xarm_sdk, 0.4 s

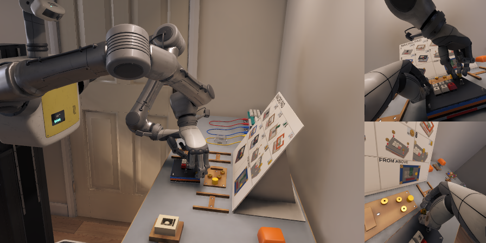R 617 -62 44, 0 1 -100, 50 -87 -1, 19, tips 16 34 134, 26 68 135, 7 69 135, -11 44 66. L 575 47 36, 57 -29 -77, -82 -21 -53, 0, tips 19 -52 130, 25 -62 135, 7 -63 134, -11 -45 64. Base. Camera 708 -916 481, -16 94 -30, 98 18 2
right.set_servo_cartesian([617.1, -61.7, 43.7, -179.5, -0.2, 29.7])
right.set_gripper_position(154)
right.move_thumb(15.8, 33.7, 133.9)
right.move_index(25.9, 68.4, 135.3)
right.move_middle(6.9, 69.0, 134.8)
right.move_ring(-10.7, 43.8, 66.2)
left.set_servo_cartesian([575.2, 47.2, 36.3, -145.6, -21.1, -89.7])
left.set_gripper_position(0)
left.move_thumb(19.1, -51.5, 129.8)
left.move_index(25.2, -61.9, 135.1)
left.move_middle(7.5, -63.4, 134.4)
left.move_ring(-10.7, -44.7, 64.4)
base.move(0.0, 0.0, 0.0)

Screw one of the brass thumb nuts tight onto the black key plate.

right.set_servo_cartesian([617.6, -64.5, 42.9, -179.5, -0.5, 83.1])
right.set_gripper_position(100)
right.move_thumb(16.8, 37.8, 134.9)
right.move_index(25.9, 63.5, 135.5)
right.move_middle(6.5, 64.6, 135.7)
right.move_ring(-10.7, 43.3, 71.0)
left.set_servo_cartesian([575.5, 46.9, 28.1, -146.6, -21.0, -89.4])
left.move_thumb(16.7, -43.8, 132.7)
left.move_index(24.7, -59.3, 134.3)
left.move_middle(7.0, -59.9, 134.1)
left.move_ring(-10.7, -44.7, 64.3)
